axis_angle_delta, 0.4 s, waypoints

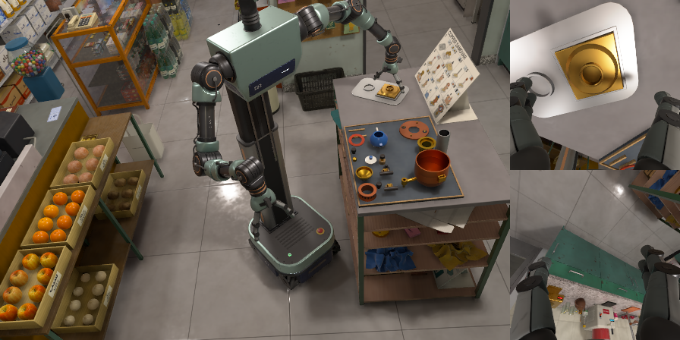R 521 -349 1143, 29 0 -96, 0 100 0, 126, tips 0 -75 146, 12 74 147, -12 74 147. L 89 726 928, -2 -1 -100, 100 -5 -1, 126, tips 0 92 134, 12 -91 136, -12 -91 136. Base. Camera 1287 -719 2268, -64 30 -70, 58 79 -19

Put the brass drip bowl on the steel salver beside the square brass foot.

right position: 0.0 0.0 0.0; index: 0.0 0.0 0.0; middle: 0.0 0.0 0.0
left position: 5.6 -8.4 -0.3; rotation: -0.57 0.38 -0.73 6.7; thumb: 0.0 -1.9 1.1; index: 0.0 1.9 1.1; middle: 0.0 1.8 1.1
base: 0.0 0.0 0.0
